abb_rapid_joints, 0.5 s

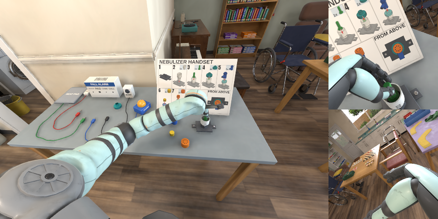R joints -49 91 90 144 -148 93 -42, 385 -387 410, 93 27 -23, 21 -94 -28, 81, tips 13 -10 103, 18 89 104, 3 90 105. L joints 51 31 -34 101 53 -103 114, 591 103 97, 19 -35 -92, -90 -43 -2, 8, tips 13 -27 104, 18 -47 106, 3 -49 105. Torso joints 242. Base. Head 30 36. Camera 134 42 533, 61 40 -68, 50 -86 -7
T_ROB_R: MoveAbsJ [-49.3,91.2,90.3,143.9,-148.2,92.9,-42.4], vmax, fine, tool0;
T_ROB_R: g_MoveTo 80.6;
T_ROB_R: Set_thumb [12.6,-10.3,103.3];
T_ROB_R: Set_index [17.8,89.0,104.3];
T_ROB_R: Set_middle [3.4,89.6,105.3];
T_ROB_L: MoveAbsJ [51.5,31.0,-33.5,101.0,52.7,-102.8,113.9], vmax, fine, tool0;
T_ROB_L: g_MoveTo 8.3;
T_ROB_L: Set_thumb [13.3,-27.2,104.2];
T_ROB_L: Set_index [18.2,-47.4,105.8];
T_ROB_L: Set_middle [3.2,-48.9,105.0];
Set_torso [241.9];
Set_base [0.0,0.0,0.0];
Set_head [30.1,36.5];

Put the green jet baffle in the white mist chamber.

T_ROB_L: MoveAbsJ [50.2,30.7,-34.5,100.0,50.1,-99.7,112.9], vmax, fine, tool0;
T_ROB_L: g_MoveTo 0.0;
T_ROB_L: Set_thumb [14.0,-34.3,102.1];
T_ROB_L: Set_index [17.6,-42.1,104.0];
T_ROB_L: Set_middle [3.5,-46.4,103.9];
